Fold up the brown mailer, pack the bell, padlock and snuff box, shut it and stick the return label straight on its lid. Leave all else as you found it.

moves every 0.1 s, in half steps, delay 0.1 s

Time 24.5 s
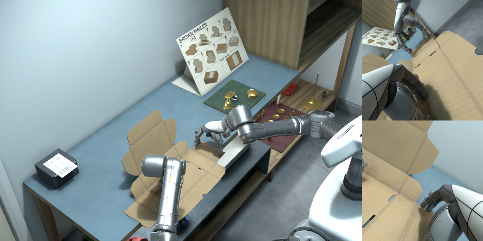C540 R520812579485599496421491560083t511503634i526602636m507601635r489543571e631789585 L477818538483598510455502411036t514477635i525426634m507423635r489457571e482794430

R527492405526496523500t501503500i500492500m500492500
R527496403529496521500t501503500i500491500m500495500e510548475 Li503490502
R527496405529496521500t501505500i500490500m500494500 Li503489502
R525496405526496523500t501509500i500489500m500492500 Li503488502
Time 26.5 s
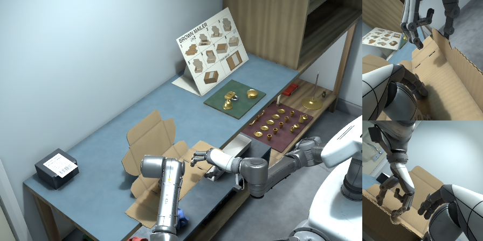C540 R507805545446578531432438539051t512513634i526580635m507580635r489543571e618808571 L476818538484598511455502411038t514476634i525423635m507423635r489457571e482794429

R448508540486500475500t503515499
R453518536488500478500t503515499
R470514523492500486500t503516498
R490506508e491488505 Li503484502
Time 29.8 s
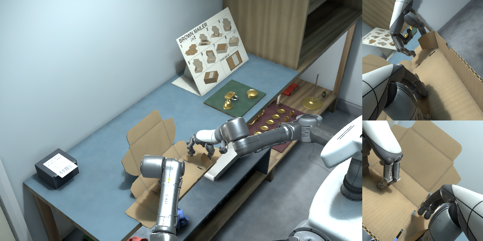C540 R506811565489599506410488542044t513519634i526580635m507580635r489543571e613788582 L476818538484598511455503411038t514476635i526423635m507423635r489457571e482794429

R467508447491472480500t500503500
R479512444493472481500e453476492
R494518442495476483500e467486492
R505520446496480487500e479496492
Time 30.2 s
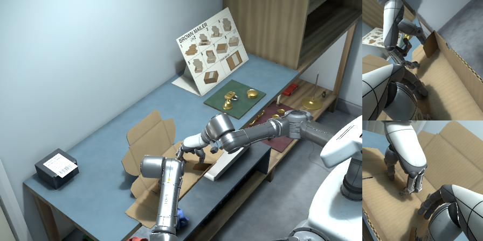C540 R501813554504600500403504523042t514522634i526580635m507580635r489543571e603783580 L476818538484598511455503411038t514476635i526423635m507423635r489457571e482794429

R508516465497488493500t500501501 Li503483501
R504498490t500499501i500502500m500502500
R498460512499504504500t499496500i500503500m500503500
R499428528501510508500t500497500i500501500m500501500
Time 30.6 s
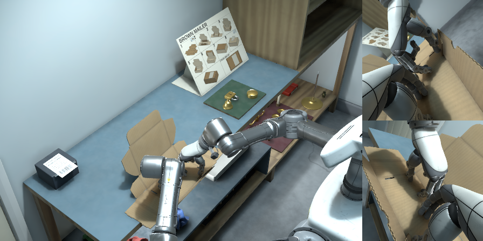C540 R502814548508600499402508515042t514523635i526581635m507581635r489543571e602782580 L476818538484598511455503411038t514476634i526422635m507423635r489457571e482794429

R518432550498520510500t499494500i500503500m500503500
R541456568494528511500t500498500i500501500m500501500
R555472579490532510500t499495499i500504500m500504500 Lt500500499
R554478574490530510500t499494499i500506500m500506500
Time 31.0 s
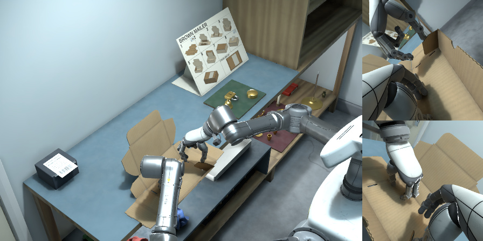C540 R507802559500600496405501531049t513518634i526583635m507584635r489543571e612779585 L476818538484598511455503411038t514476634i526422635m507423635r489457571e482794429

R533486546495520507500t499494500i500506500 Li504484502
R511494518
R500500502
Lt500500501
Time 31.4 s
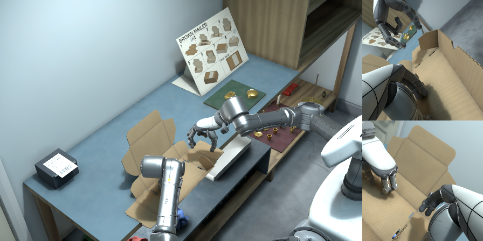C540 R512799567495600492409499542062t512512634i526590635m507590635r489543571e618779586 L476818538484598511455503411038t514476634i526422635m507423635r489457571e482794429

hold
hold
R515500533495496505500t500498500i500503500m500503500
R531502566490492510500t500499500i500501500m500501500 Li503483502
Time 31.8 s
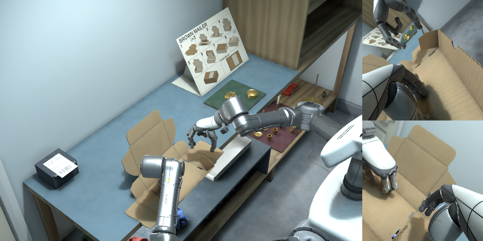C540 R512799567495600492409499541062t512511634i526590635m507590635r489543571e620779587 L476818538484598511455503411037t514476634i526423635m507423635r489457571e482794429

R538508584487482514500t499496500i500504500m500504500
R530512584487476516500t500498500i500501500m500502500
R506516580489474516500t499496500i500505500m500505500
R483522576494478513500
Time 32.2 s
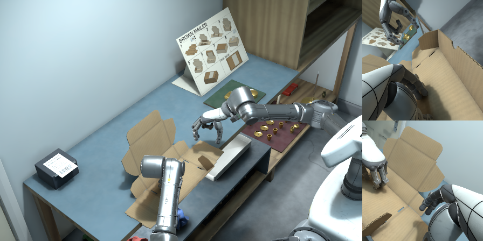C540 R518801583487598483405492529068t512508634i526593635m507593635r489543571e634779589 L476818538484598511455503411037t514476634i525423636m507423635r489457571e482794429

R454530565497482508500
R432540551502488502500
R431560524507494497500
R446572495511498496500
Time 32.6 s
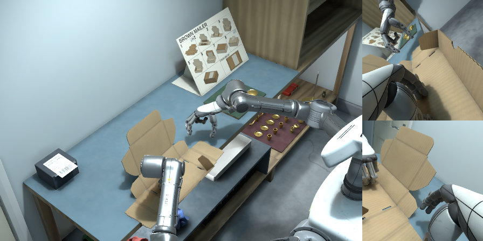C540 R508808596485597479402489517074t511506634i526597635m507597635r489543571e623781587 L476818538484598511455503411037t514476634i525423636m507423635r489457571e482794429

R485544467509498497500 Li504482501
R517504450506494499500
R528474442508490499500e523492508
R519470438511486496500e507480509
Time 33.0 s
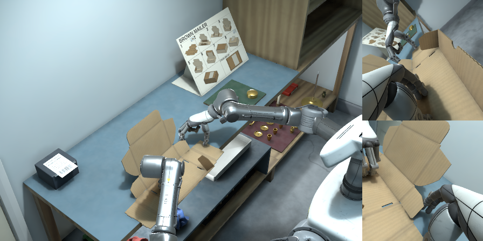C540 R506814589488598484401490513074t511506634i525597635m507597635r489543571e624783586 L476818538484598511455503411037t514476634i526423635m507423635r489457571e482794429

R497472437514480490500i501499500
R477478437516474489500
R459492442516476489500
R450506451514482490500
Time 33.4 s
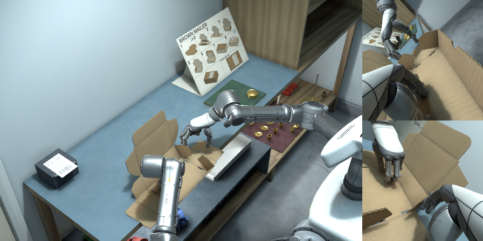C540 R505809577495600494400495498074t511506634i525596635m507597635r489543571e617778587 L476818538484598511455503411038t514476634i526422635m507423635r489457571e482794429

R445516454509490493500
R451520457507496495500
R470514472 Li503482502
R492502490
